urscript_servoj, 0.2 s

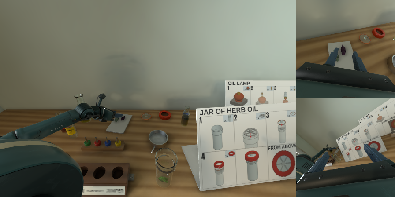R joints -10 44 61 111 -52 88 -19, 326 -410 309, 60 80 -7, 72 -57 -39, 110. L joints -27 68 21 108 -119 35 11, 483 477 79, 80 -5 -59, -6 -100 0, 45. Torso joints 346. Base. Head 30 30. Camera 108 45 499, 75 43 -50, 50 -87 0
servoj([-0.1720, 0.7704, 1.0659, 1.9365, -0.9150, 1.5409, -0.3391]) # right
rq_move(0) # right
servoj([-0.4768, 1.1939, 0.3621, 1.8904, -2.0811, 0.6150, 0.1888]) # left
rq_move(151) # left
set_torso([0.346])
set_base([0.000, 0.000, 0.0000])
set_head([0.5235, 0.5221])

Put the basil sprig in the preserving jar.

servoj([-0.4624, 1.1800, 0.3507, 1.8708, -2.1021, 0.6001, 0.1992]) # left
set_base([0.000, 0.000, -0.0001])
